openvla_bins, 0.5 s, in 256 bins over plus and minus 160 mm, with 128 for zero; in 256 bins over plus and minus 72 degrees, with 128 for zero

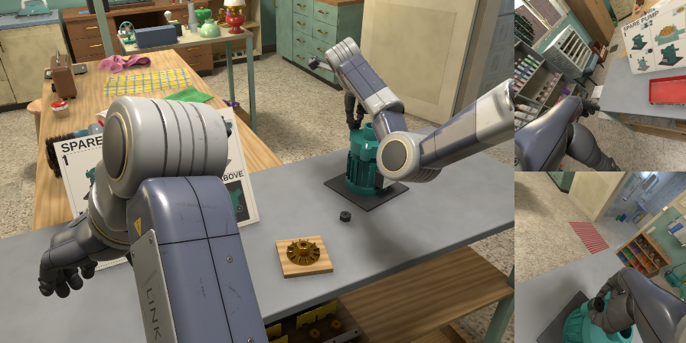R 269 -134 1106, 3 85 52, 68 -40 61, 10, tips 16 28 124, 16 64 126, 6 43 67, -10 40 60, -21 39 54. L -148 129 443, 5 85 53, 89 20 -40, 96, tips 15 12 123, 21 -106 124, 4 -106 125, -13 -107 122, -28 -104 102. Base. Camera 667, -4 -85 -53

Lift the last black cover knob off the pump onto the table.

128 128 128 125 48 78 0 128 128 128 128 128 128 128 129 125 127 129 127 128 129 127 128 128 128 128 128 128 255 128 128 128 128 128 128 128 128 128 128 128 128 128 128 128 128 128 128
